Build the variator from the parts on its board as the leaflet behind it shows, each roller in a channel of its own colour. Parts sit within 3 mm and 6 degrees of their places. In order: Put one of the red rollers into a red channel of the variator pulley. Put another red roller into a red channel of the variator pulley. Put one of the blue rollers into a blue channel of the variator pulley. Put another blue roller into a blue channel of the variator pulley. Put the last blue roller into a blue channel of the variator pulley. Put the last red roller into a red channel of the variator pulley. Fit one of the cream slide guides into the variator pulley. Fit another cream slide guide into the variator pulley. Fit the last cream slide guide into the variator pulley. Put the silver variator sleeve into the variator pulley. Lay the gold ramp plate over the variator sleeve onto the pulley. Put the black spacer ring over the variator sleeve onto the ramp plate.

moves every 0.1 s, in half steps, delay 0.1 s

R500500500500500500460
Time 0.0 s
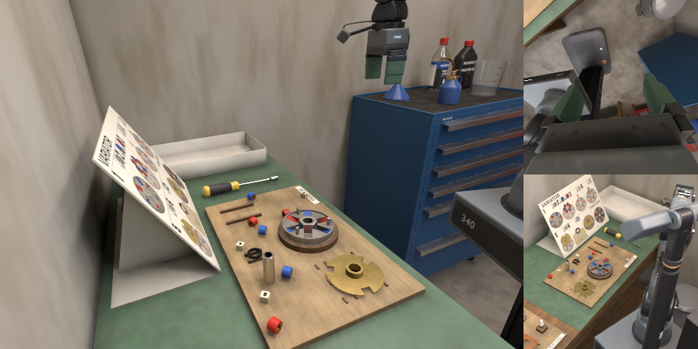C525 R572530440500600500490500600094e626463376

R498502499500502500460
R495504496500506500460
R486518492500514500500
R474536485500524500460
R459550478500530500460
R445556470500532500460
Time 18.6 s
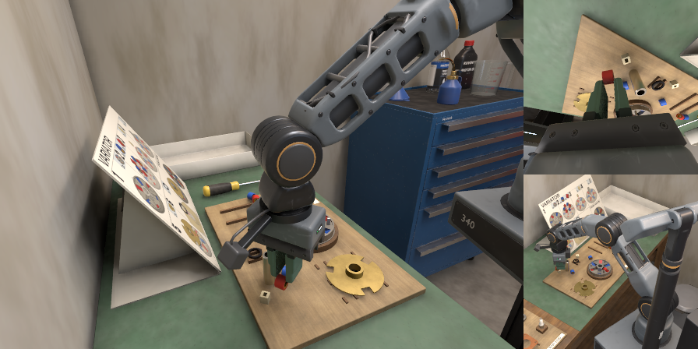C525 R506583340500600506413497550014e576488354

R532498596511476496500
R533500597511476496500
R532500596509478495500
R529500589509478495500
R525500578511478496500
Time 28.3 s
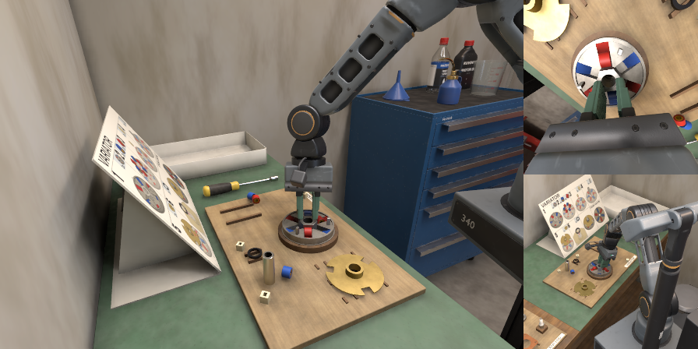C525 R520591386497597478401500513019e581483381

hold
R500490500
R500480500
R500468497
R497460490503502500508
R489466471507506498500
R481480452510512497500
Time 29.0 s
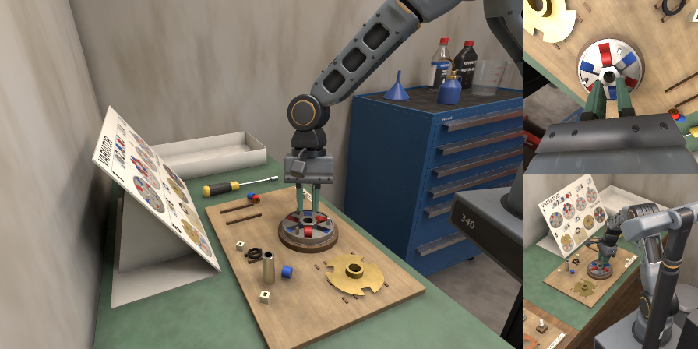C525 R520585385497598478401500513019e584480380

R472500432514516495500
R466516417517520495500
R465532412519520495500
R465538414518520496500
R472534432514518498500
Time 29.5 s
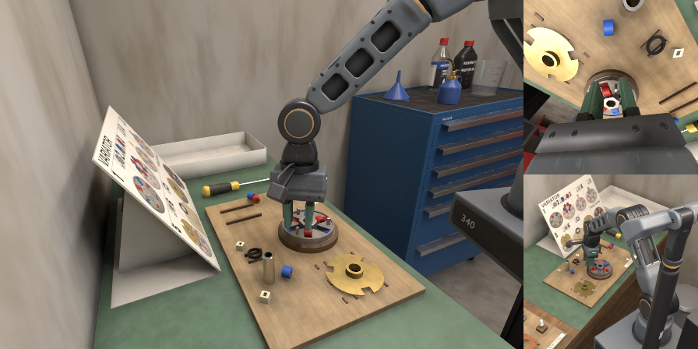C525 R512587365499600494404501529027e578484367

R481528452508512499500
R491518475506506499500
R496508489
hold
R499500502
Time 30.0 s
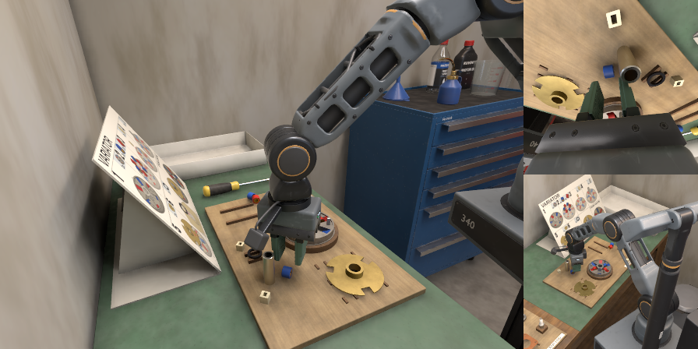C525 R508592355500600501407500536027e574488362

hold
hold
hold
R500502500
R499506502
R499514502
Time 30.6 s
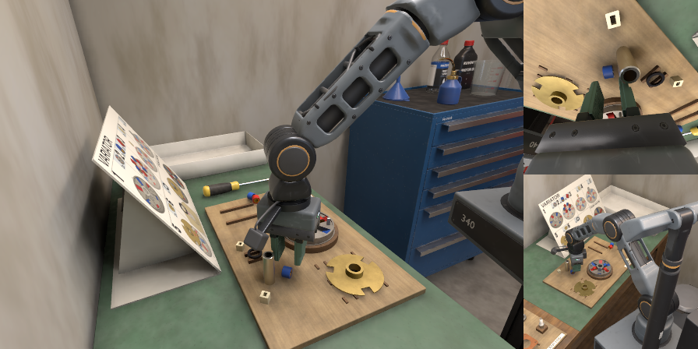C525 R508592356500600500407500536027e574488362

R499518502
R500516500
R500510500
hold
hold
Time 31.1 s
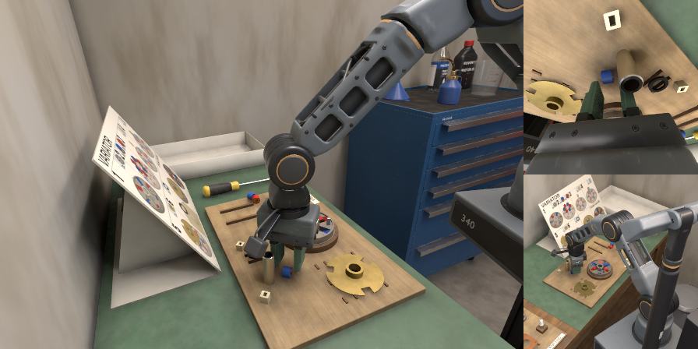C525 R508596356500600500407500536027e572490362

R500500500500500500484
hold
hold
hold
hold
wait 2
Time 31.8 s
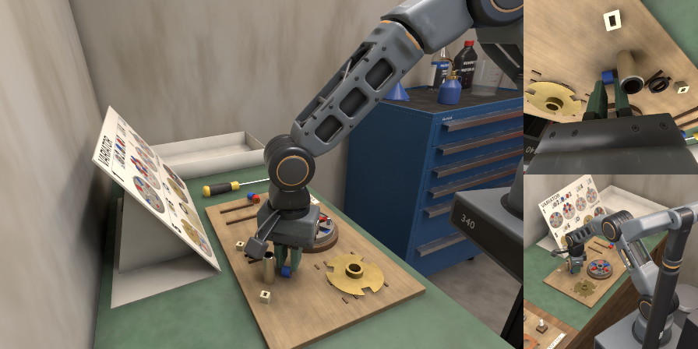C525 R508596356500600500407500536014e572490362

hold
R500490500500500500496
R502480501500502500500
R503464505500510497500
R505452514502520494500
R509450525503528492500
R511456534506532492500
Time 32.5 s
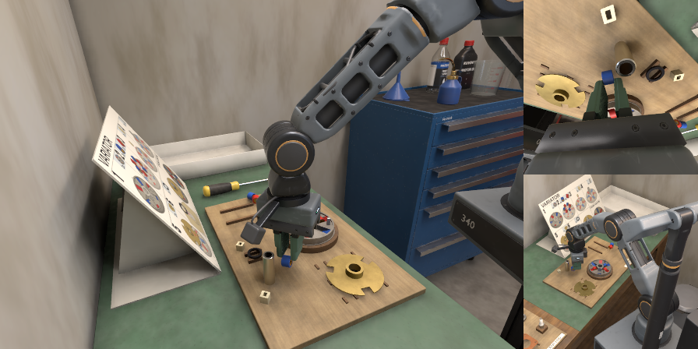C525 R508589357502600501410501543014e575487363

R515472542506536492500
R516488548506536492500
R517496549506536492500
R516498548507536491500
R516500548509534492500
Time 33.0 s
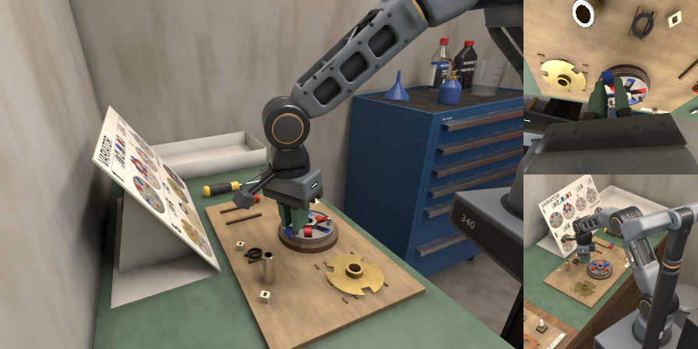C525 R512583368510599504428504569014e578484367

R516502548511534493500
R515500542511536493500
R511502534509534495500
R507510521507526495500
R506516512505518497500
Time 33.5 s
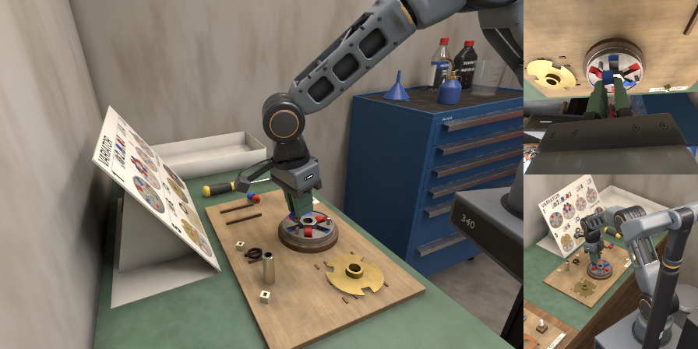C525 R516583380518598508454502589014e577485371

R502514504504510498500
hold
R500502500
hold
hold
hold
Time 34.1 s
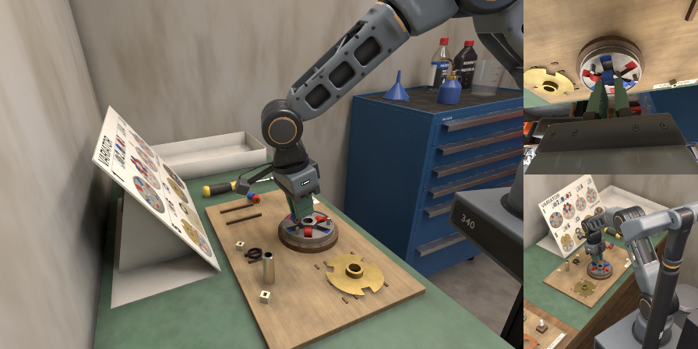C525 R517585381521597509462500592014e576486372

hold
R500504500500502500500
R502510501500504500500
R502520501
R500526500500502500500
R500522500
R500514500500500500510
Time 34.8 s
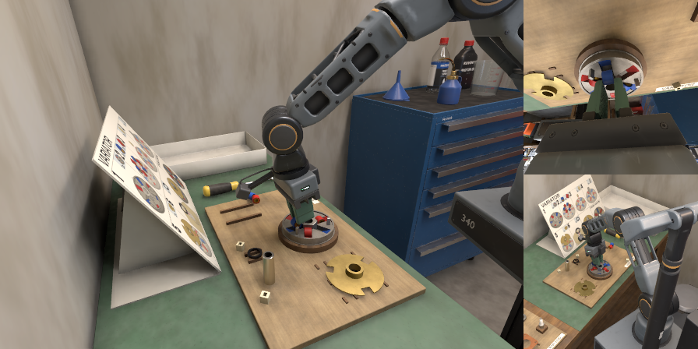C525 R517590381521597508464500593014e574489372

R500506500500500500505
R500502500
hold
hold
hold
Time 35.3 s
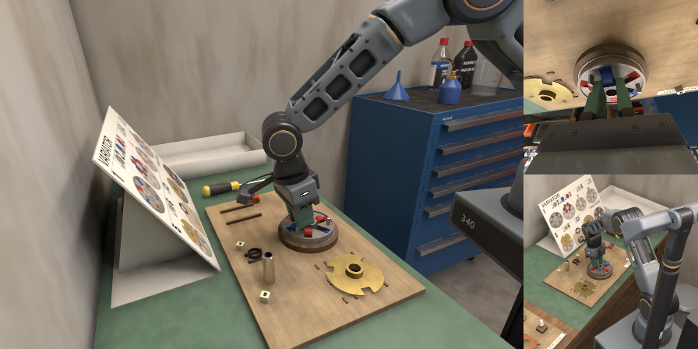C525 R517591381521597508464500593019e573489372

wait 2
R500492500
R500484500
R500478500500502500500
R498480503500506503507
R490486513502516504500
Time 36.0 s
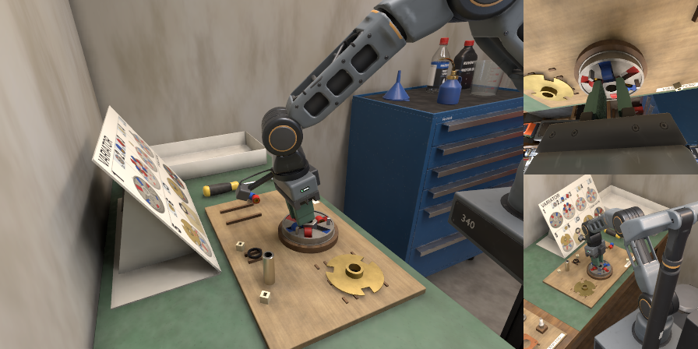C525 R517588381521597508465500594019e574488372

R483496525502526507500
R472500539504534508500
R463500550504536511500
R458500556503536510500
R457502558503538510500
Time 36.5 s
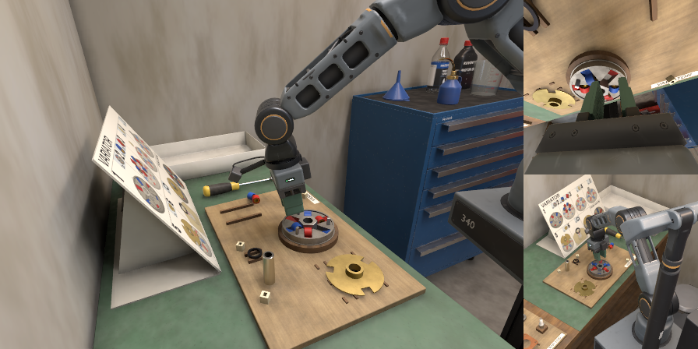C525 R512587389516598506488496599026e573489376

R456504560503538510500
R456508562503538510500
R456510562501538508500
R455510561501538508500
R456510560501536508500
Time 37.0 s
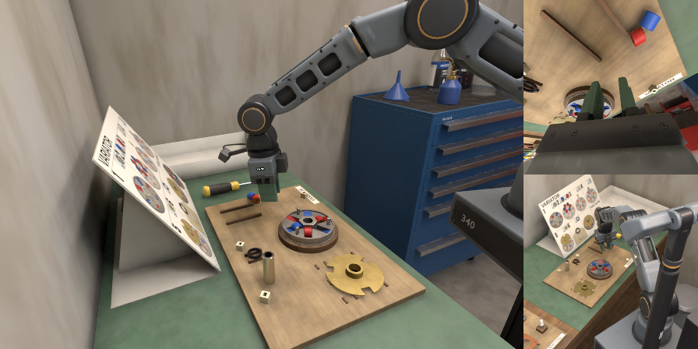C525 R499588407510599503527494596026e567501386

R456512560501536508500
R457512558500538510500
R461510556500538510500
R468508544498536509500
R477508530499532507500
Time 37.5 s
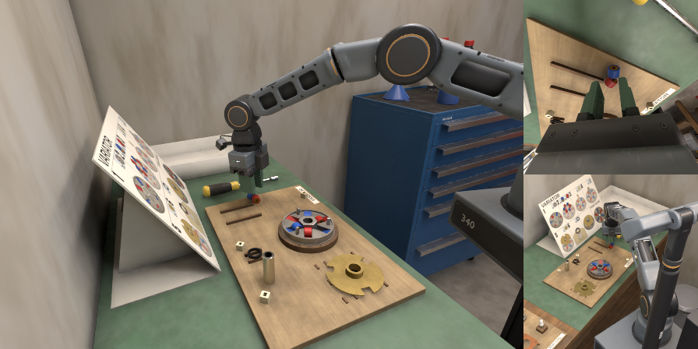C525 R488591422503600501558498582026e563516394

R488506516499520504500
R495502506500510503500
hold
hold
R500500500
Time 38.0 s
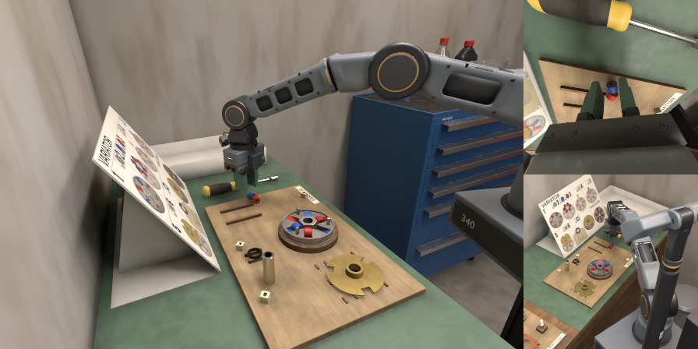C525 R486592425500600500568500573026e562518395

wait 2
R500502500
R500506500
R500516500
R501524498500498500500
R501526498
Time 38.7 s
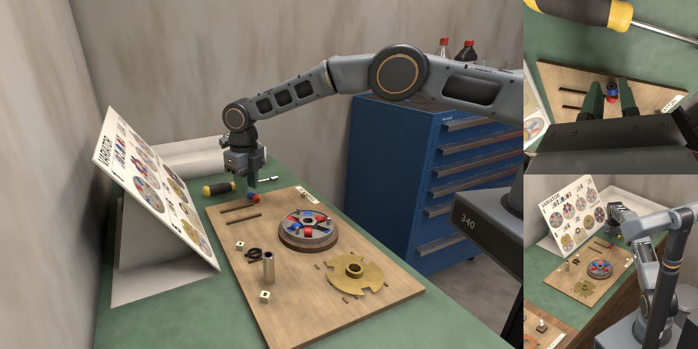C525 R486594425500600500568500573026e562519395

R500522500
R500514500
R500506500
R500502500
R500502500500500500490
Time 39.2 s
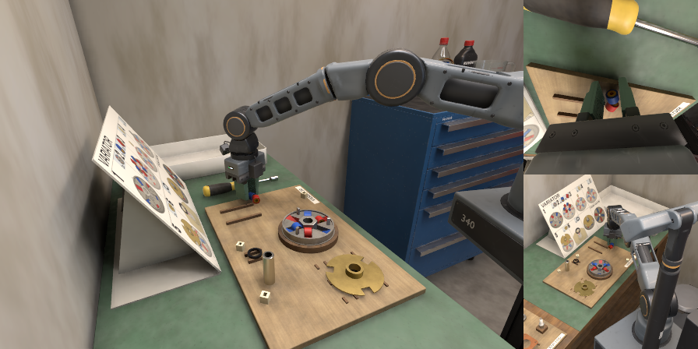C525 R486598425500600500568500574026e561521396

hold
hold
hold
hold
hold
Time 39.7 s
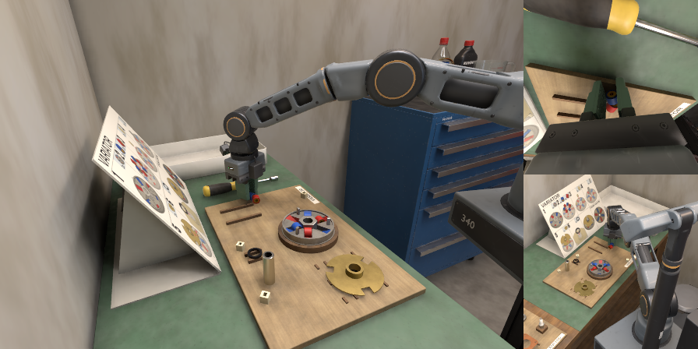C525 R486599425500600500568500574019e561521396

hold
R500500500500500500496
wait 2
R500490500
R500480500
R500470500
R503468500
R509476495
R521488489
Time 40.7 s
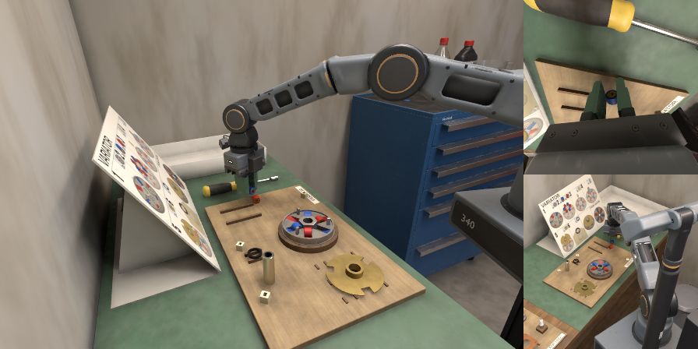C525 R486593425500600500568500574019e562518395

R540496478
R556498470
R564502466
R559508470
R540518478498500499500
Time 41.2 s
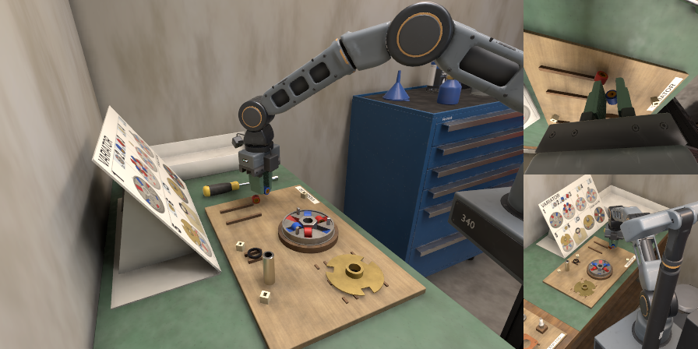C525 R497592419499600501568500574019e568502392

R523526487
R509528495
R501522498
R500514500
R500506500500500500510
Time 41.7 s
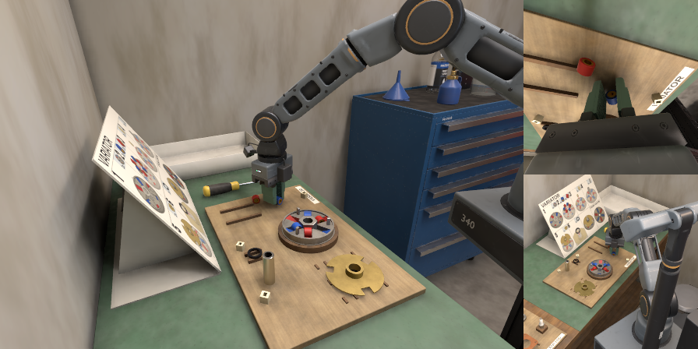C525 R503598416500600500568500574019e569500391

R500502500500500500508
hold
hold
hold
hold
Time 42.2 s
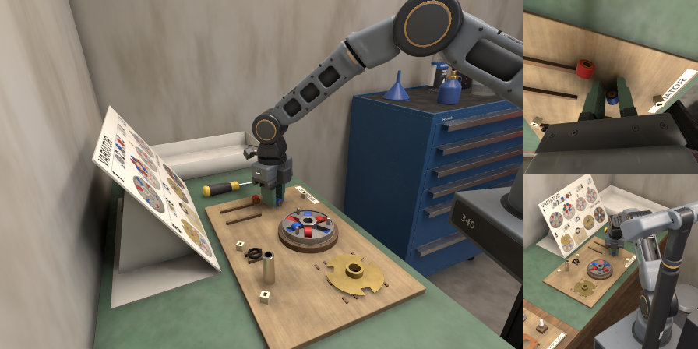C525 R503599416500600500568500574027e569500391

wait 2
R500492500
R500482500
R500472500500496500500
R500468500500490500500
R501478498500478500500
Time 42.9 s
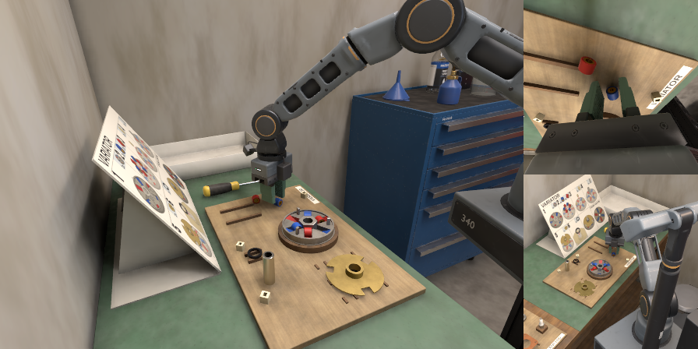C525 R503595416500600500567500574027e570499391

R500490497500468500500
R501498496500464500500
R499498494500462500500
R499500494500462500500
R499500494500462500500
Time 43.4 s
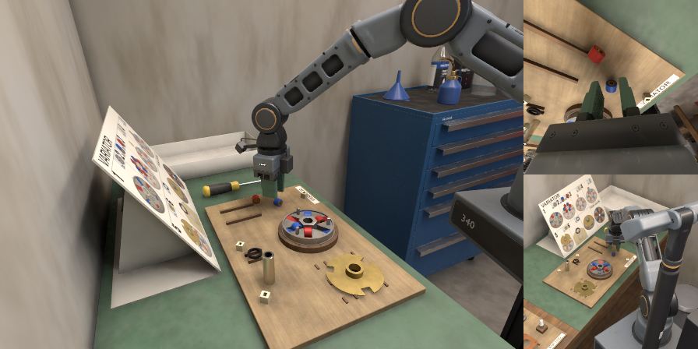C525 R503592415500600500544500590027e571497390

R501500496500462500500
R501500496500462500500
R499500494500462500500
R499500494501462498500
R499500494500462500500
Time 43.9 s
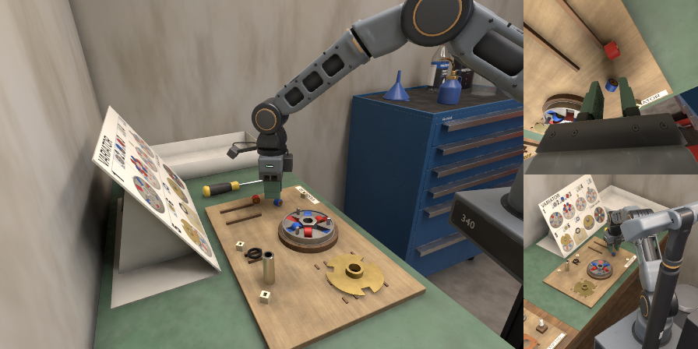C525 R503592414500600500511500599027e571496390

R499500494500462500500
R501500496500462500500
R501500496500464500500
R499500494500464500500
R499500494500462500500
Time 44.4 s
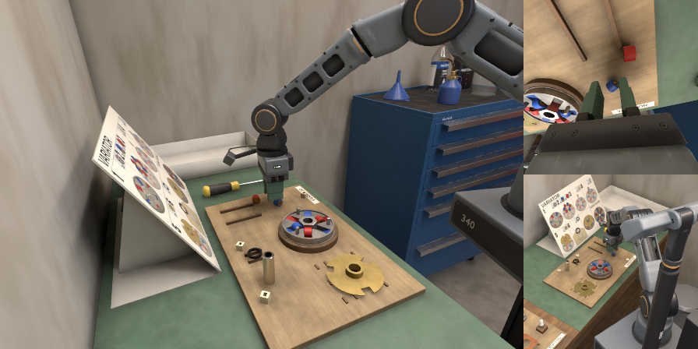C525 R503592412500600500476500597027e571496389

R499500494500462500500
R501502493500462500500
R499502494500462500500
R499500494500462500500
R500500497500466500500
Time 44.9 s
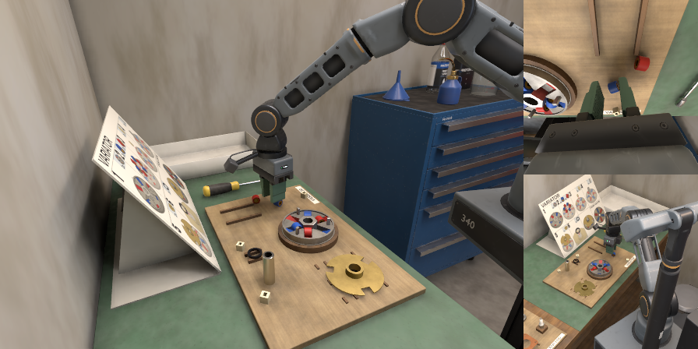C525 R503593411500600500444500583027e571496388

R500500497500470500500
R501500498500478500500
hold
R500500500500496500500
hold
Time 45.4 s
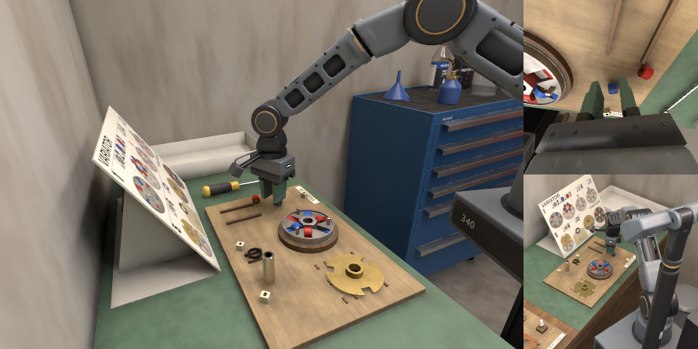C525 R503593410500600500426500568027e571496388

hold
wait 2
R499502502
R499506502
R499512502
R500516500
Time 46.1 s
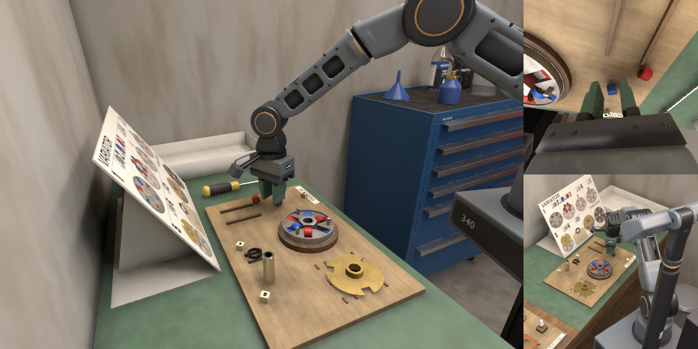C525 R503593410500600500426500567027e571496388

R500516500
R500510500
R500504500
hold
R501500498500500500485
hold
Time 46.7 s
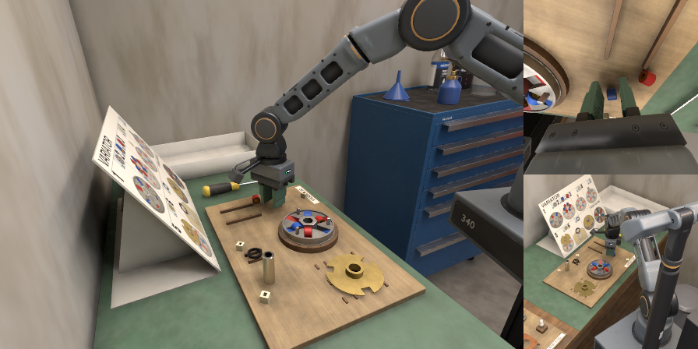C525 R503596410500600500426500567027e570498388

hold
hold
hold
R500500500500500500496
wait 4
R500492500
R500480500500502500500
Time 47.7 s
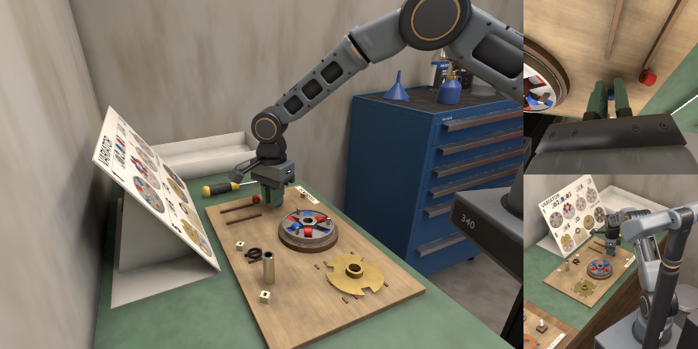C525 R503596410500600500426500567014e570498388

R502464497502510501500
R505452494503520502500
R510450487502528504500
R515456481502534504500
R516472477502536504500
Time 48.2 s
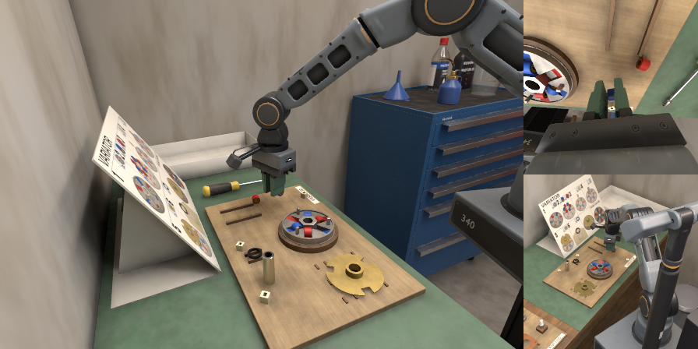C525 R504587409498600501435498576014e574492386

R518486474502536504500
R519496472501536506500
R519500472502536507500
R519500472501536506500
R521500470501536506500
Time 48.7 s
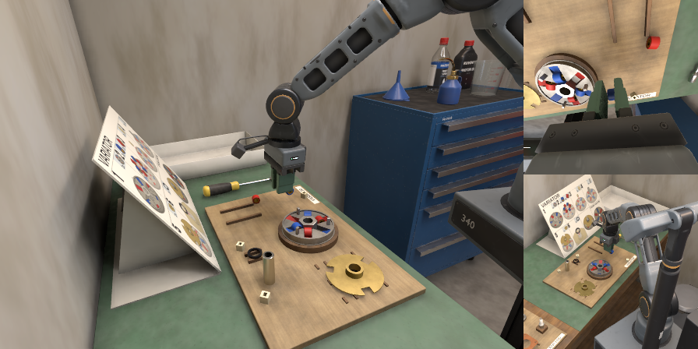C525 R508583402494600504464494593014e579484382

R521500470501536506500
R519500472499536507500
R519500472499536507500
R519500472499536507500
R521500470499536507500
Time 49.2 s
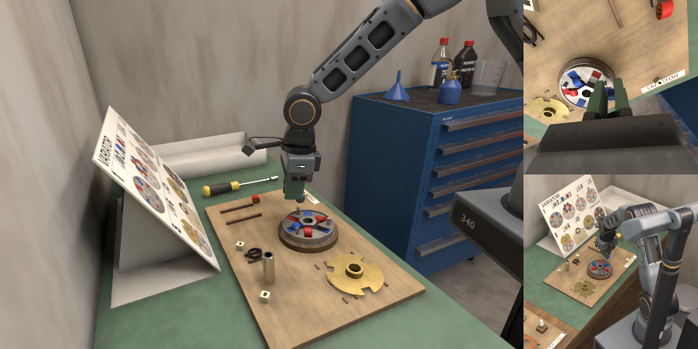C525 R514583394490599507497492600014e584480378

R519500472499536507500
R519500472498536509500
R519500472497536508500
R519500472497536508500
R518500474497536508500
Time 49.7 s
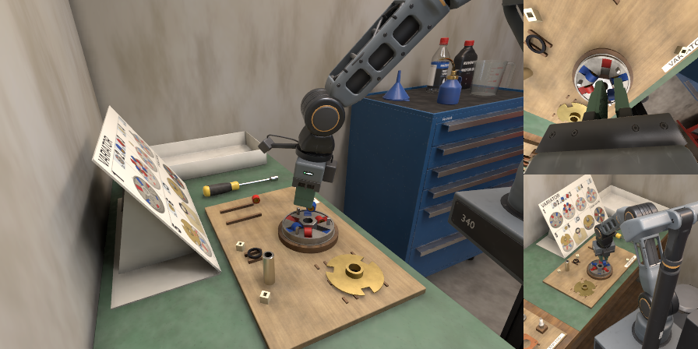C525 R519583386486598511533495594014e589475373

R516500477498534509500
R512502481498534509500
R510510487498528506500
R505514494498518503500
R502512497499508502500
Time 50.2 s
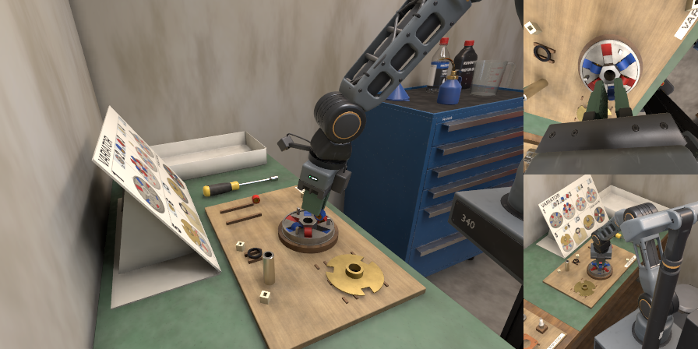C525 R523584381483598513558499582014e591474371

R500508500
hold
hold
hold
R500500500500502500500
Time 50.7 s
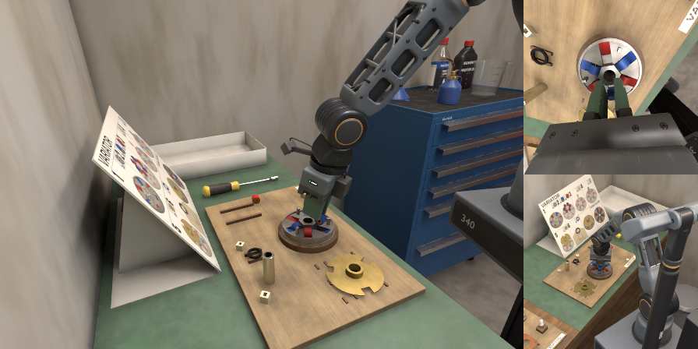C525 R523586381482598513560500580014e590475371

hold
hold
hold
R500504500
R498508499
R498518499
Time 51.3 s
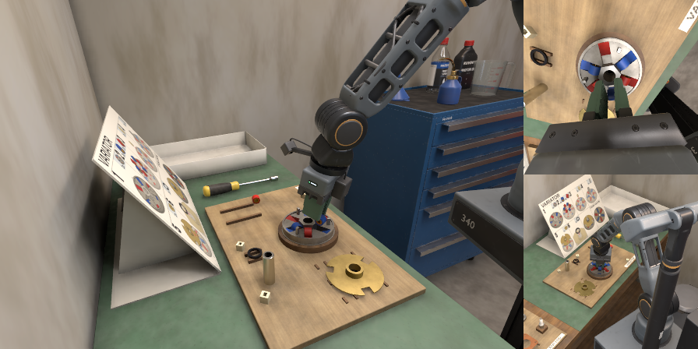C525 R523586381483598514561500579014e590475371

R500524500
R500520500
R500514500500500500510
R500506500500500500505
hold
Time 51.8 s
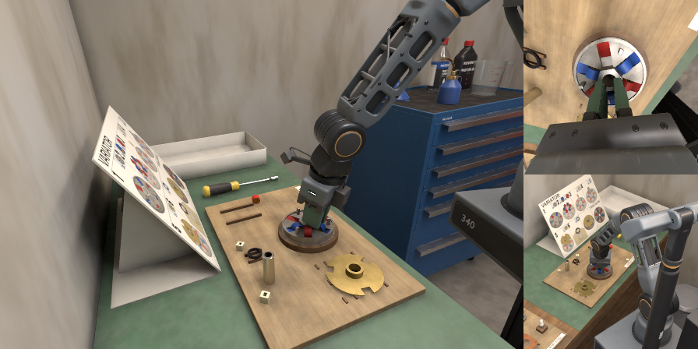C525 R523591380483598514561500579014e587477371

hold
hold
hold
hold
hold
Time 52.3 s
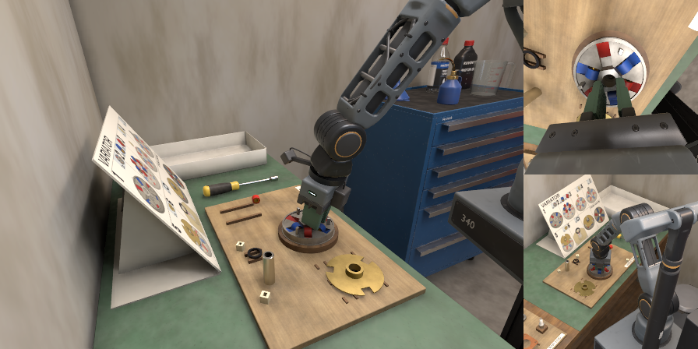C525 R523591380483598514561500579019e586477371

R500490500
R500482500
R499478502500498500500
R496482505501494498508
R489488517501484496500
R479496530499474492500
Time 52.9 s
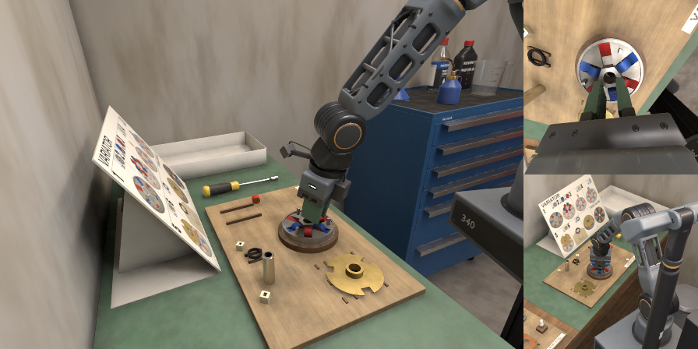C525 R522587381483598514559499580019e589475371

R466500547499466489500
R456502562500464487500
R450500570500462487500
R448500573499462489500
R446502575497462490500
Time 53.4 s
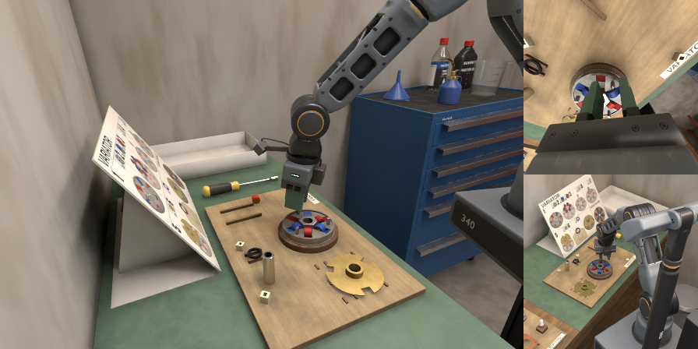C525 R513587394489599509533496594027e582481378

R447508578497462490500
R448516573497462490500
R453522567497462490500
R461522553496464492500
R472518539495468493500
